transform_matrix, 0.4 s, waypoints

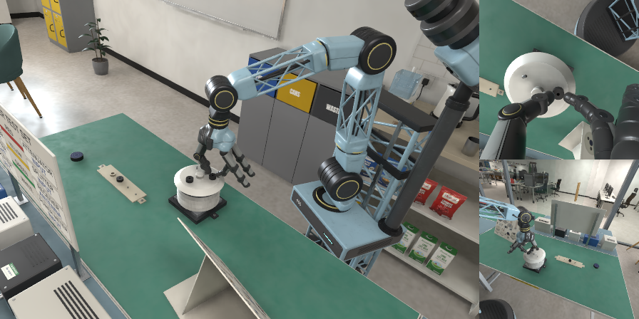R 562 -75 165, 0 -1 -100, -74 67 0, 15, tips 0 -20 176, 30 121 160, 0 18 178, -30 122 159. Base. Camera 904 725 826, -39 -72 -57, -91 40 12
matrix: -0.671 -0.741 0.000 0.562 -0.741 0.671 -0.006 -0.075 0.005 -0.004 -1.000 0.165; gripper: 0.015; thumb: 0.000 -0.020 0.176; index: 0.030 0.121 0.160; middle: 0.000 0.018 0.178; ring: -0.030 0.122 0.159
base: 0.000 0.000 0.000

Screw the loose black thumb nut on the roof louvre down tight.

matrix: -0.520 -0.854 0.002 0.562 -0.854 0.520 -0.005 -0.075 0.004 -0.004 -1.000 0.158; gripper: 0.016; index: 0.030 0.126 0.156; ring: -0.030 0.126 0.156
